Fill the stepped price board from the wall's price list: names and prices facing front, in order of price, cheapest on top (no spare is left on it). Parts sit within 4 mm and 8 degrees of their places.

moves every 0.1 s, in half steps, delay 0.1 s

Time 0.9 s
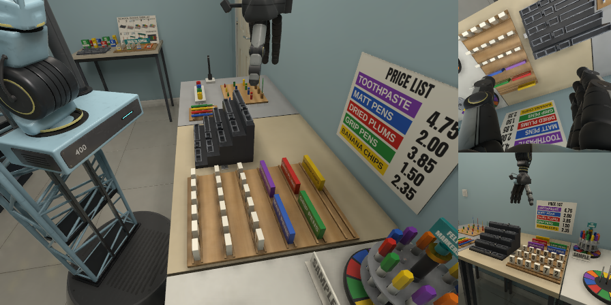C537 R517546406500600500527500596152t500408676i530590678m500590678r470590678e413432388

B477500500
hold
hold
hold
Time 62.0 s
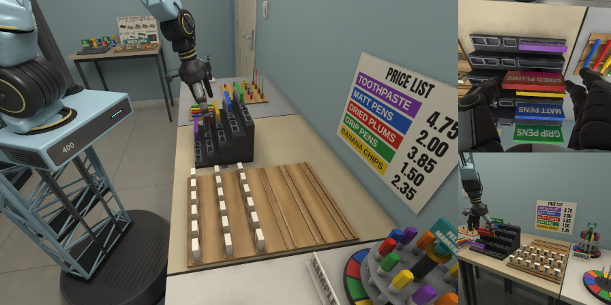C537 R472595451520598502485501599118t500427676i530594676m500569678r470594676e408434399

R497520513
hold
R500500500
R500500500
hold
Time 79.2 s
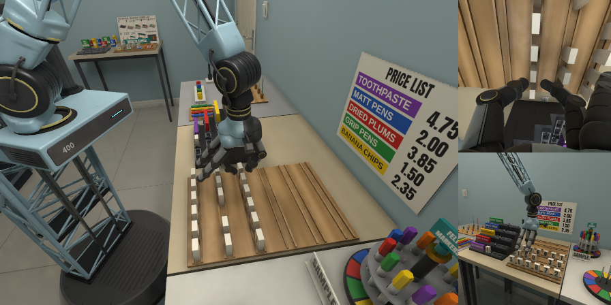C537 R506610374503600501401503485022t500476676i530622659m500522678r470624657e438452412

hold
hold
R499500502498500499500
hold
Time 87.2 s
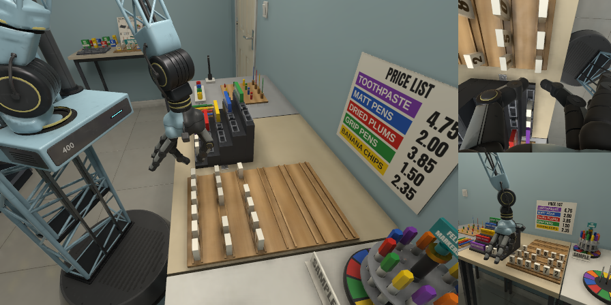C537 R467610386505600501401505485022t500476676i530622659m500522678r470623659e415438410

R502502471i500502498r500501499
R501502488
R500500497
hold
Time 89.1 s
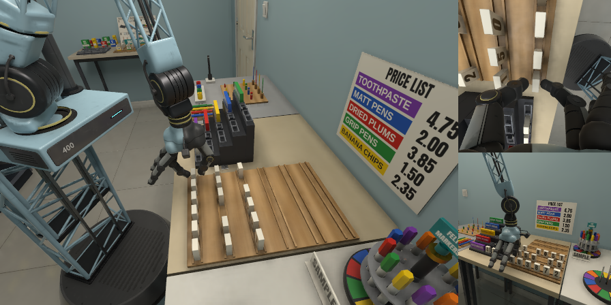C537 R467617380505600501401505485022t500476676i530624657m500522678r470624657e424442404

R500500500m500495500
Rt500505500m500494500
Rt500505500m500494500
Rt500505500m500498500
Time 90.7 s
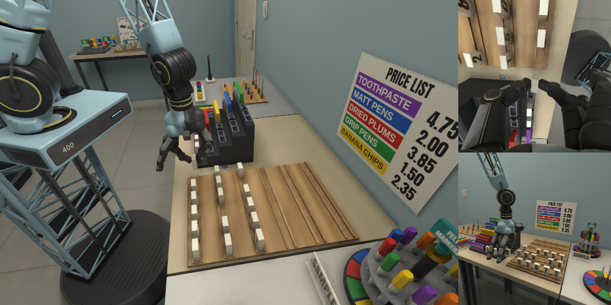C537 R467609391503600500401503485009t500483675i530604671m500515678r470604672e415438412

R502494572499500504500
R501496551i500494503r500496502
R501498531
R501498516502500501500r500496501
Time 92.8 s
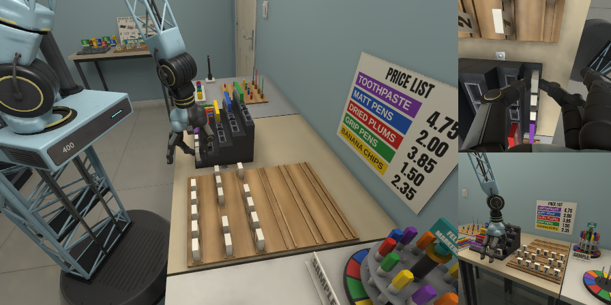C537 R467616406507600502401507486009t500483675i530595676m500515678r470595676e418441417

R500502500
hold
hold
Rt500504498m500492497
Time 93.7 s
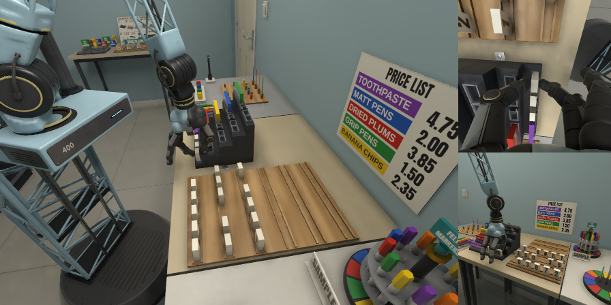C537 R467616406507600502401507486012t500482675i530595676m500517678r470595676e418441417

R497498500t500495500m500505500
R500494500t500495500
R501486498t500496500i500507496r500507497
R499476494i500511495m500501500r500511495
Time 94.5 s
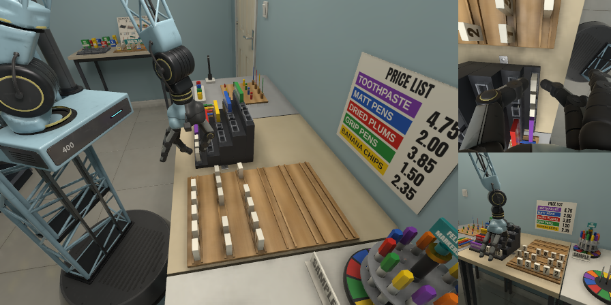C537 R467610400507600502401507486022t500476676i530609669m500522678r470609669e412438415

R509500398i500510493r500509493
R510502396499500502500r500504496
R510504396i500503497
R509504401
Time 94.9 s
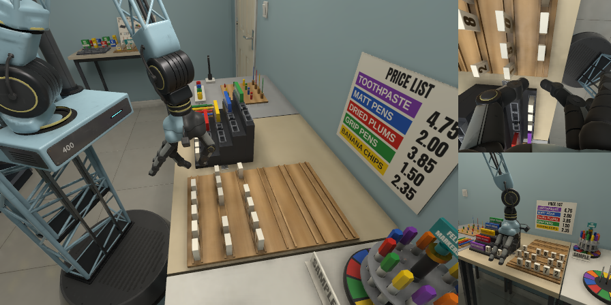C537 R469609379506600502401506485022t500476676i530623658m500522678r470619662e417438404

R509502411497500500500i500501499r500503497
R506502424
R503502447r500503497
R502502468r500506494
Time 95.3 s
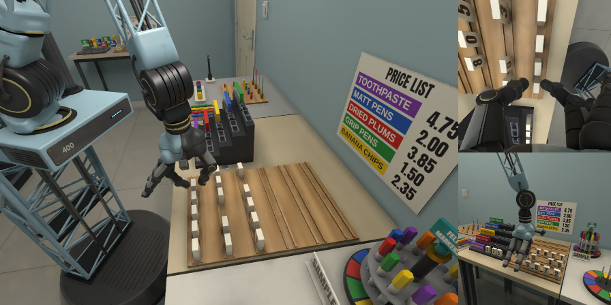C537 R471610360505600501401506485022t500476676i530625657m500522678r470618662e422440395

R501500486
hold
hold
hold
hold
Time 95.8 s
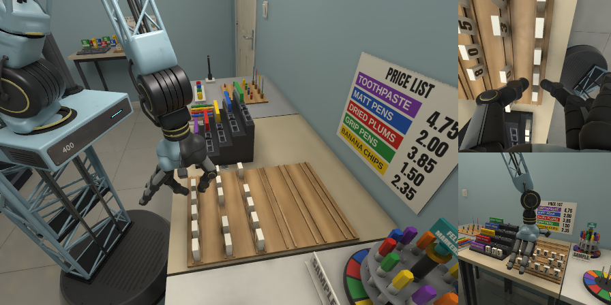C537 R471610355505600501401506485022t500476676i530625657m500522678r470619662e423441393

hold
hold
R500510500
R500522500
R500528500
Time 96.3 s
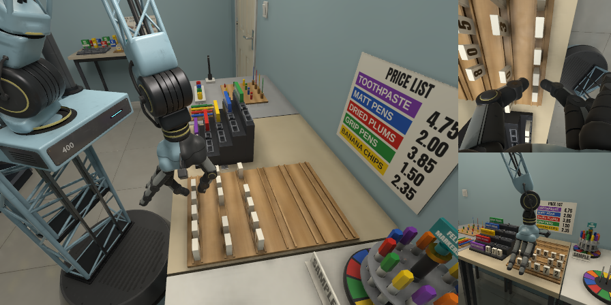C537 R471612355506600501401506485022t500476676i530625657m500522678r470619662e424442393

R500526500499498502500
R500518500
R500512500500500500500
hold
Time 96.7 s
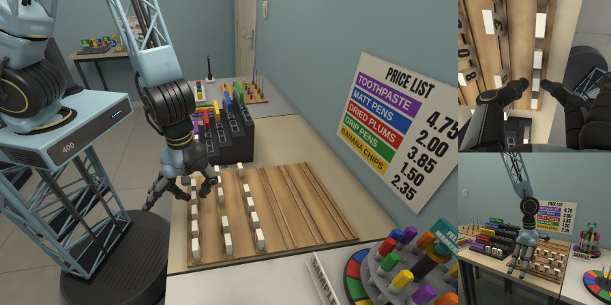C537 R471617355505600500401505484022t500476676i530625657m500522678r470619662e428444392

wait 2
Rt500501500m500498500
R500500500t500504500m500495500
Rm500495500
Rt500504500m500495500
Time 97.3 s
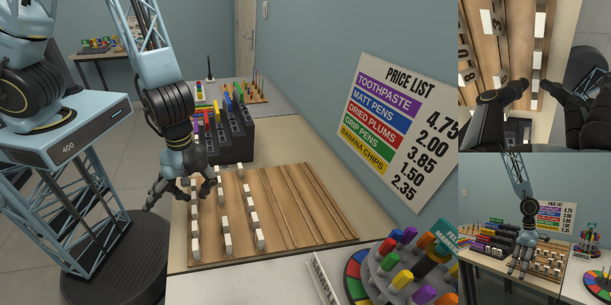C537 R471617355505600501401505484019t500477676i530625657m500520678r470619662e429445391

Rt500504500m500494500
Rt500504500m500494500
Rt500501500m500497499
Rt500504498i500497503m500492496r500504497
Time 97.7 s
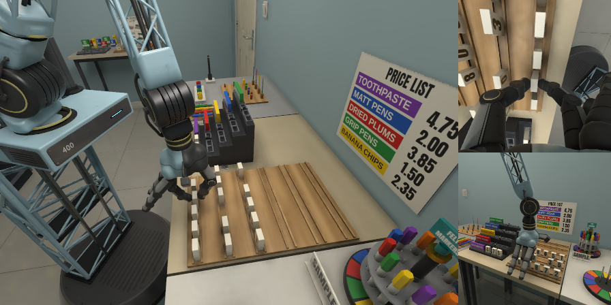C537 R471617355505600501401505484011t500481676i530625657m500516679r470619662e429445391

Rt500507497i500493506m500487494r500499500
Rt500509496i500493506m500485493r500495504
R500498500t500509497i500492506m500485494r500492506
R500488500i500492506r500492506
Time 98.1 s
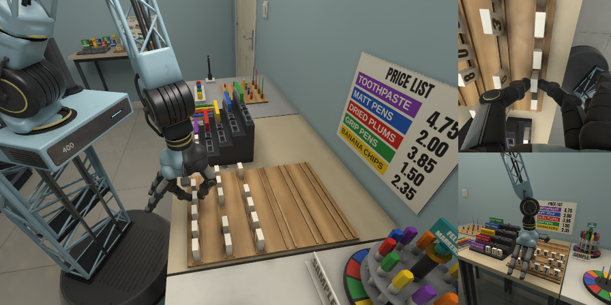C537 R471617355505600501401505484009t500482675i530618662m500514678r470617663e429445391

R502472501t500509497i500492506r500492505
R502448507i500492505r500492505e457474520
R505430519i500492505r500492505e438466528
R510426539i500492505r500492505e433466534
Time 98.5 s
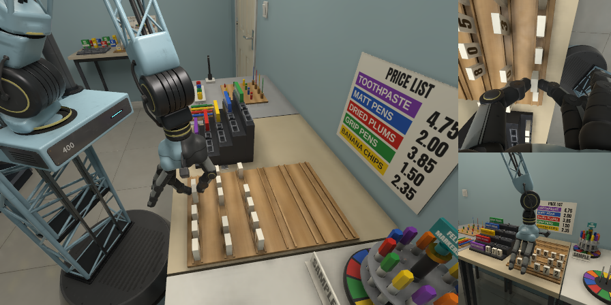C537 R471609356505600501401505484009t500482675i530609669m500515678r470607670e424441394

R517434559500500503500i500492505r500493504e441472540
R524450577
R527468589500500503500
R525482598500500503500
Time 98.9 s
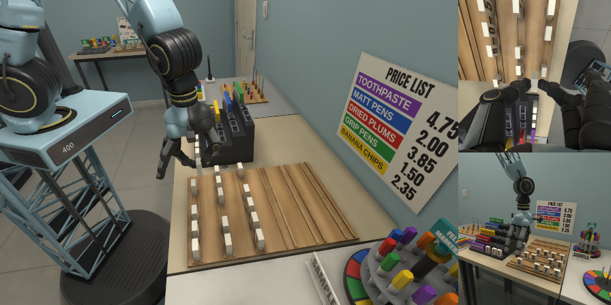C537 R476596370504600501401504485009t500482675i530601674m500515678r470600674e411435402

R522490601i500499500r500498501
R515494601500500503500
R507498602
R500506601i500497501
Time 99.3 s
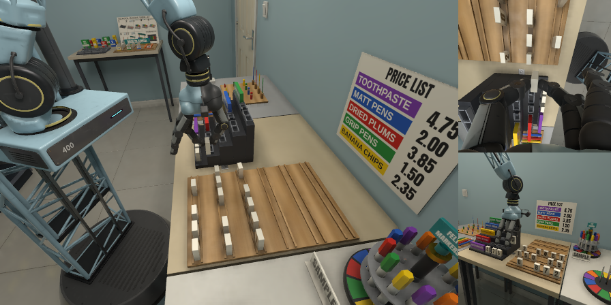C537 R480594392502600500401502485009t500482675i530599675m500515678r470598675e408435411

R492510601502500501500
R488512600i500496501r500499500
R487514599
R485514590500500503500
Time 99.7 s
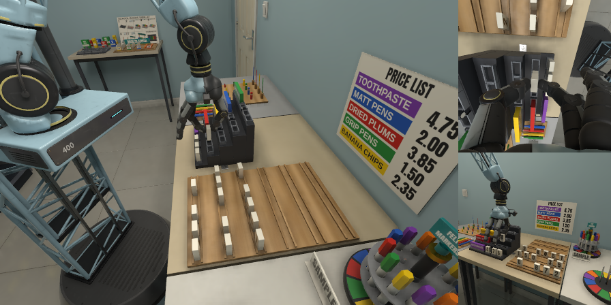C537 R478596414502600500401501485009t500482675i530595676m500515678r470597676e406436420

R488512577r500498501
R491508554
R493504532
R497502513
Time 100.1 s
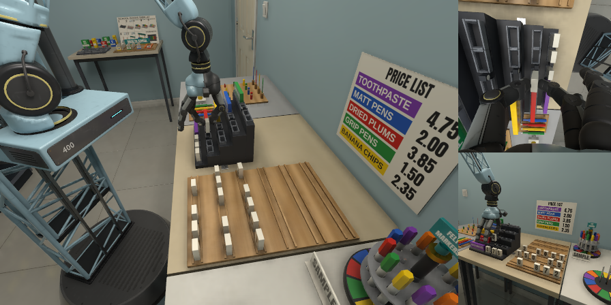C537 R476599429500600500401500485009t500482675i530594676m500515678r470595676e405437428

R500500503e498502506
hold
hold
R500500500
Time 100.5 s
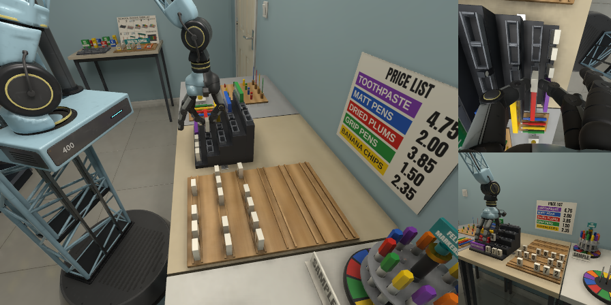C537 R475599430500600500401500485009t500482675i530594676m500515678r470595676e404438429

hold
hold
hold
R497510500501500493500
R494520501501500486500e494500505
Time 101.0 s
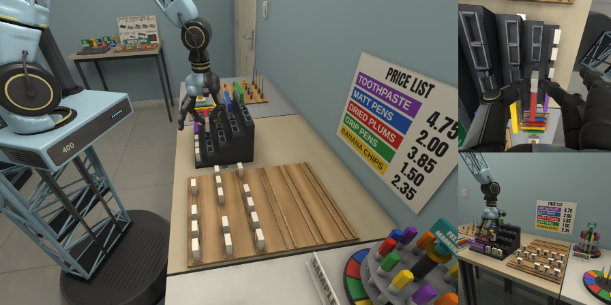C537 R476599430500600500401500485009t500482675i530594676m500515678r470595676e404438429

R496522499501500488500e499502512
R498520499502502494500e506506515
R501518498
R498516499
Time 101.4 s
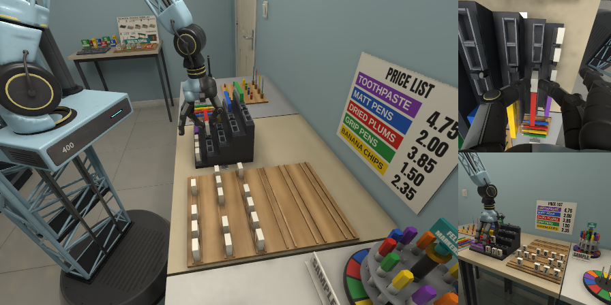C537 R475603430508600501401508486009t500482675i530594676m500515678r470595676e404438431

R497512500e508508516
R500512500e505510519
R500512500e506508512
R500510500e506506505
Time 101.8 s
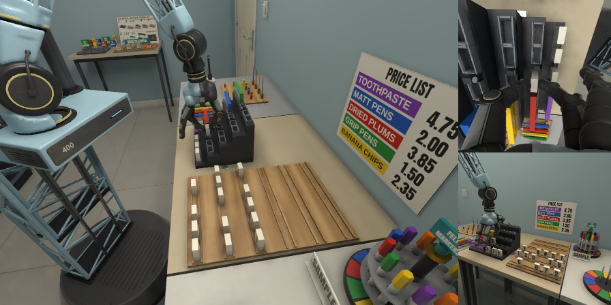C537 R475606430508600501401508486009t500482675i530594676m500515678r470595676e406440434

Re504502501
hold
hold
Rt500506498m500489496
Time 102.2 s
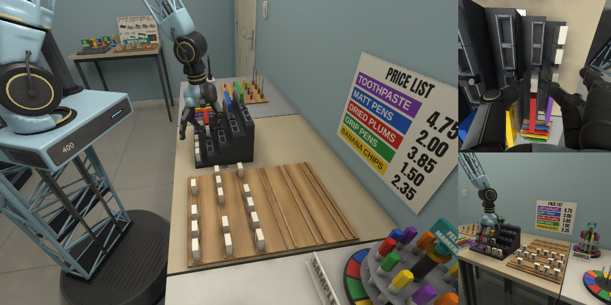C537 R475607430508600501401508486009t500482675i530594676m500514678r470595676e407441435

R497502500t500502500m500496499
Rt500499500m500501500
hold
Rt500499500m500501500
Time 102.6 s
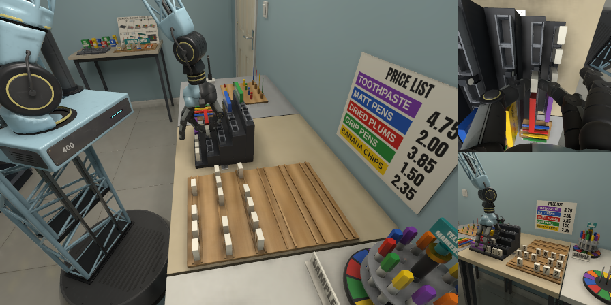C537 R475607430508600501401508486011t500481676i530594676m500516678r470595676e407441435

Rt500499500m500501500
R498498499t500497500i500502499m500503500r500502499
R498492499t500494500i500511495m500506500r500511494e491498508
R500480500i500516491r500517491e479496514
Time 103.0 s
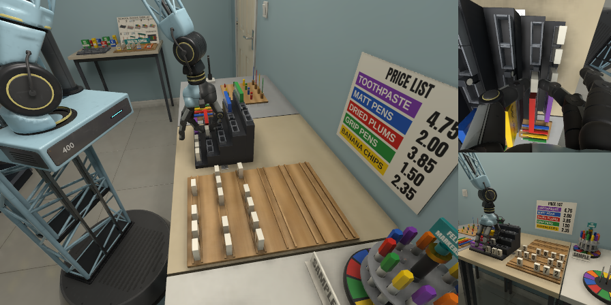C537 R475607430508600501401508486015t500479676i530595675m500518678r470596676e407441435

R500468497t500497500i500521488m500503500r500519489
R503456480t500499500i500519487r500515489
R506450457t500501500i500514490
R514464427499500502500i500508494r500505496
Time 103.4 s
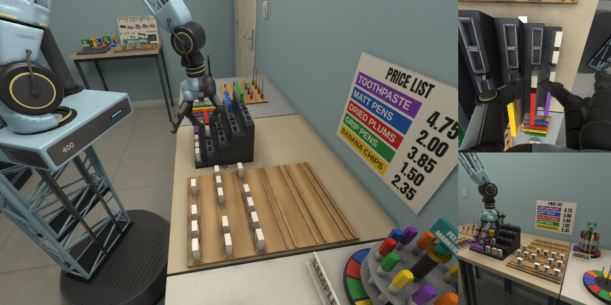C537 R475600427508600501401508486023t500475676i530618662m500522678r470616665e401438435

R521486405
R532504401i500501499e540508478
R537512404i500501499r500505496e552516485
R543518409499500502500r500505495
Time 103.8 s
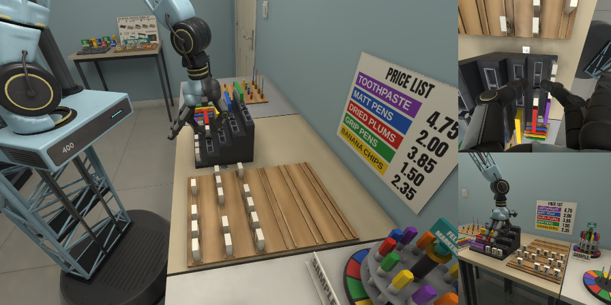C537 R480597407507600501401507486022t500476676i530622659m500522678r470620661e404437427

R550522410i500503497
R555524411r500504496
R557524410r500503497
R560526410500498500500i500503497r500503497
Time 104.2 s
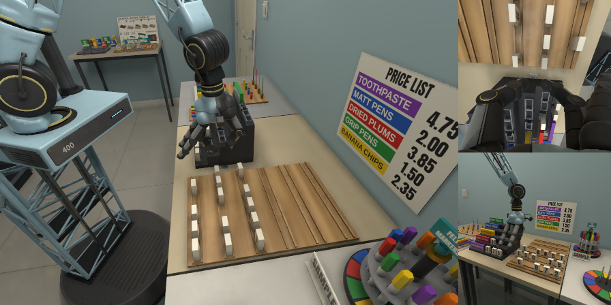C537 R491602388506600501401506485022t500476676i530622659m500522678r470620661e419443423

R561528408i500504496
R555526413r500503497
R549522421498500499500r500506494
R540518440
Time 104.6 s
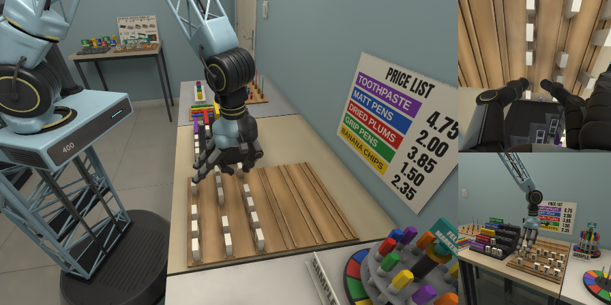C537 R504608369505600501401505485022t500476676i530622659m500522678r470618663e436451415

R526512460r500507494
R513504480
R503500492r500503497
Rr500503497
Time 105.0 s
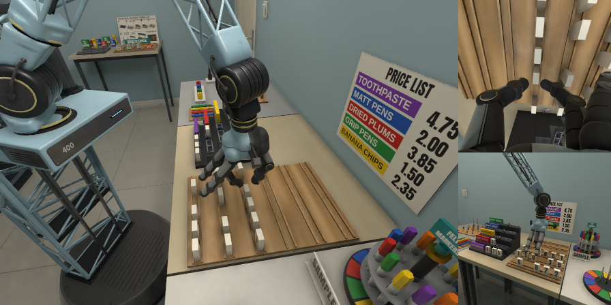C537 R509610361505600501401505484022t500476676i530622659m500522678r470623659e443456410

hold
Rr500505496
hold
Rr500503497
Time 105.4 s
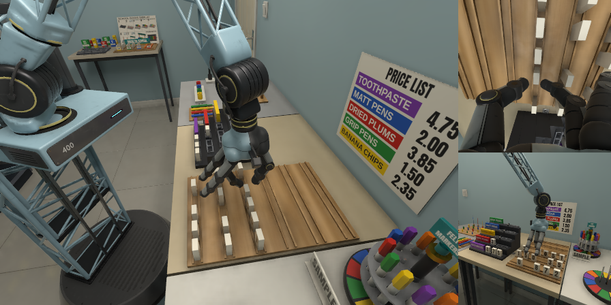C537 R509610361506600501401506485022t500476676i530622659m500522678r470623658e443456410

hold
hold
R498512499
R497524500499502502500
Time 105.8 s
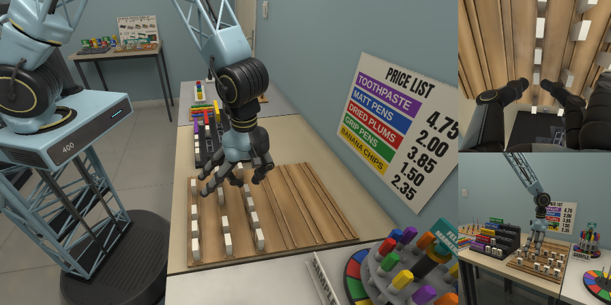C537 R509610361506600501401506484022t500476676i530622659m500522678r470625657e443456410

R500530500
R502528501
R498522499
R498512499
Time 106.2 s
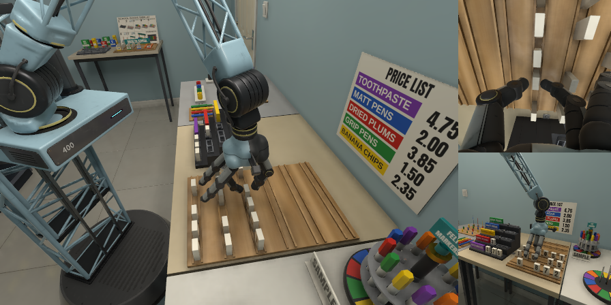C537 R508616361505600500401505485022t500476676i530622659m500522678r470625657e446459410

R500504500
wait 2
Rt500501500i500503497m500497500
Rt500505500m500494500
hold
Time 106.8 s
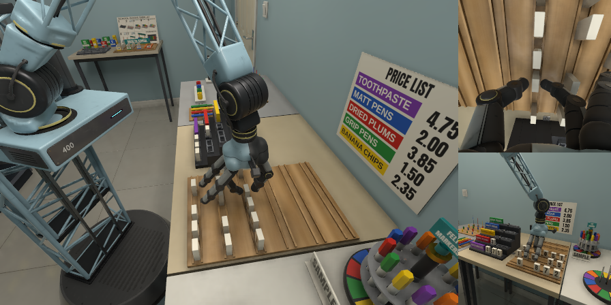C537 R508617361505600500401505485022t500476676i530622659m500521678r470625657e447460409

Ri500503497m500494499
Rt500505500m500494499
Rt500499500m500499499
Rt500503499i500503498m500494498r500498502
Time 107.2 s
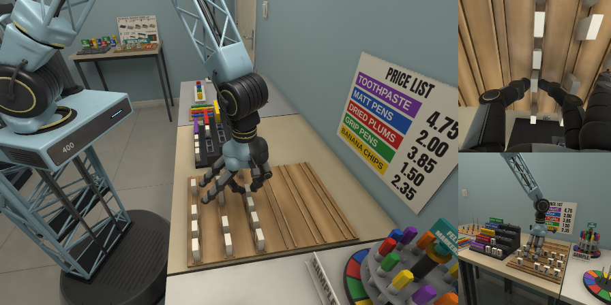C537 R508617361505600500401505485012t500481676i530621660m500516678r470625657e447460409

Rt500506497i500499501m500489495r500493506
R500498500t500510496i500494504m500485494
R499486502i500492506r500492506
R496472505i500492506r500492506
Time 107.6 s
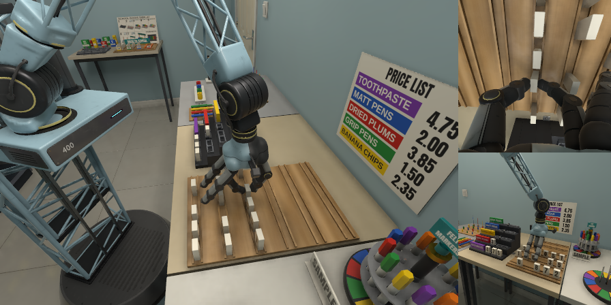C537 R508617361505600500401505485010t500481675i530620661m500514678r470620661e447460409

R482456524502500501500i500492505r500492506
R466448547i500492505r500492505
R453450567i500492505r500492505
R443456577499500502500i500492505r500492505
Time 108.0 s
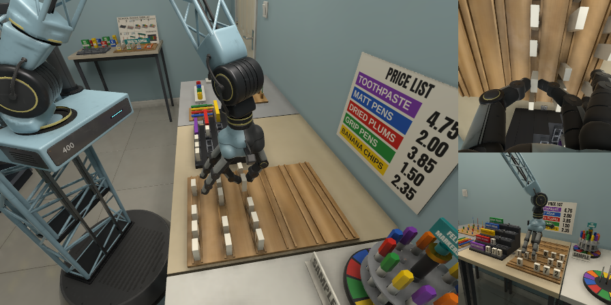C537 R505609366505600501401505485009t500482675i530609668m500514678r470611668e439454413

R440462583499500504500i500492505r500492505
R439464584i500492504r500492505
R441466586499500504500
R444472588
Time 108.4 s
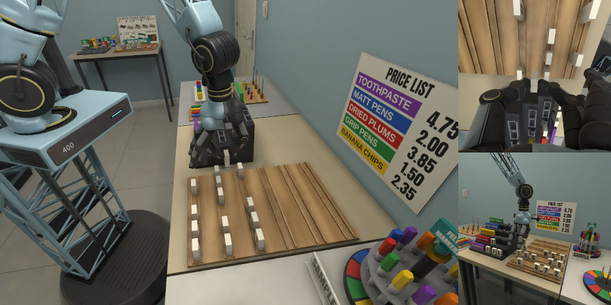C537 R492600384504600500401504485009t500482675i530600674m500514678r470601673e422444421

R451484596501500506500i500496501
R458496596
R469508592
R477514581500498503500
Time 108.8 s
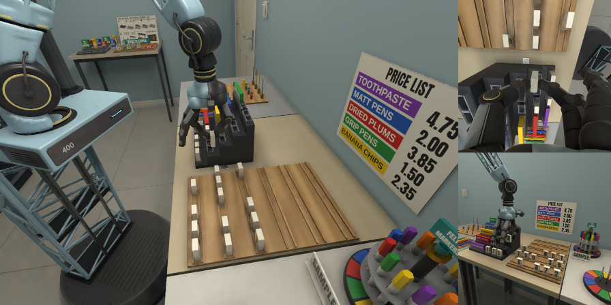C537 R481596404502600500401502486009t500482675i530595676m500514678r470598675e408439428

R489514557
R494510533
R497506513
R499502504
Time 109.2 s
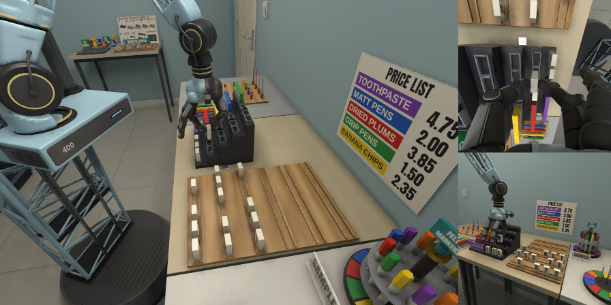C537 R478599417500600500401500485009t500482675i530594676m500514678r470598675e406440434

hold
hold
hold
hold
hold
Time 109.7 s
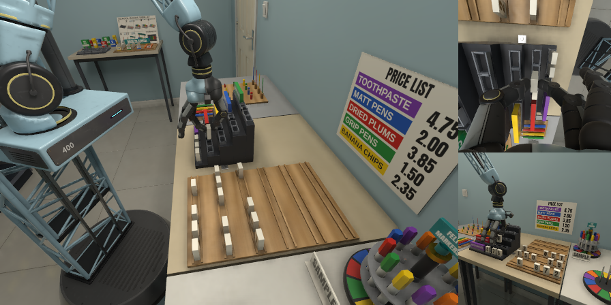C537 R478599418500600500401500485009t500482675i530594676m500514678r470598675e406440434

R497508498501504496500
R494518495500506490500
R494522495
R497520498501500496500
